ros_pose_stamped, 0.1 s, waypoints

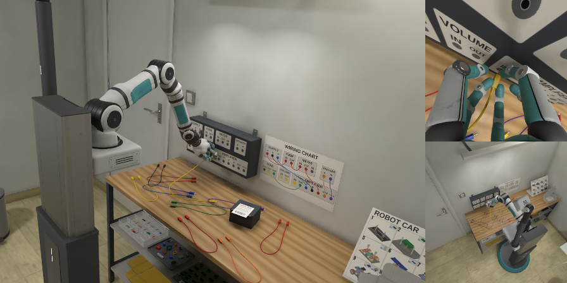R 781 126 930, 71 -5 -71, -28 -93 -22, 40, tips 0 -36 146, 25 -8 147, 21 30 146, 1 11 144, -7 -11 146. Base. Camera -531 -1158 1688, 67 66 -34, 72 -69 9
pose: {position: {x: 0.7811, y: 0.1263, z: 0.9298}, orientation: {x: -0.906, y: 0.176, z: -0.381, w: 0.047}}
gripper: {position: 0.0399}
thumb: {thumb_x: 0.0000, thumb_y: -0.0364, thumb_z: 0.1463}
index: {index_x: 0.0249, index_y: -0.0083, index_z: 0.1466}
middle: {middle_x: 0.0214, middle_y: 0.0298, middle_z: 0.1464}
ring: {ring_x: 0.0011, ring_y: 0.0108, ring_z: 0.1441}
little: {little_x: -0.0069, little_y: -0.0106, little_z: 0.1456}
base: {forward: 0.0000, left: 0.0000, turn_left: 0.000}

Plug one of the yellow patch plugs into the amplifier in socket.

pose: {position: {x: 0.7811, y: 0.1261, z: 0.9298}, orientation: {x: -0.874, y: 0.173, z: -0.451, w: 0.062}}
gripper: {position: 0.0246}
thumb: {thumb_x: 0.0000, thumb_y: -0.0366, thumb_z: 0.1463}
index: {index_x: 0.0247, index_y: -0.0083, index_z: 0.1467}
middle: {middle_x: 0.0214, middle_y: 0.0299, middle_z: 0.1464}
ring: {ring_x: -0.0015, ring_y: -0.0014, ring_z: 0.1393}
little: {little_x: -0.0011, little_y: 0.0018, little_z: 0.1404}
base: {forward: 0.0003, left: 0.0000, turn_left: 0.000}
